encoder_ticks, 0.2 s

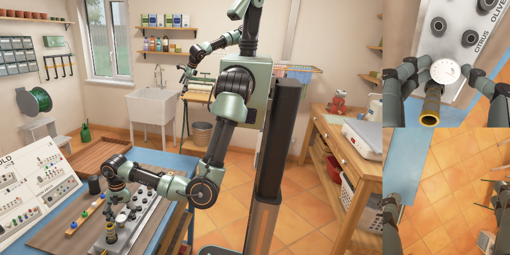R joints 1 119 137 -95 61 -59, 433 -369 444, 41 -15 -90, 32 -90 29, 126, tips 0 -75 146, 12 74 147, -12 74 147. L joints 3 22 95 22 -98 19, 435 356 85, 0 0 -100, -96 -29 0, 41, tips 0 30 145, 12 -28 147, -12 -29 146. Torso joints 907. Base. Camera 13 901 745, 25 -89 -39, -96 -28 3
2063,3400,3609,968,2738,1382,126,0,-75,146,12,74,147,-12,74,147,2086,2296,3134,2299,928,2265,41,0,30,145,12,-28,147,-12,-29,146,907,0,0,2048

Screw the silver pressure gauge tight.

2063,3400,3609,968,2738,1382,126,0,-75,146,12,74,147,-12,74,147,2088,2295,3132,2299,927,2588,41,0,30,145,12,-29,147,-12,-29,147,907,0,0,2048
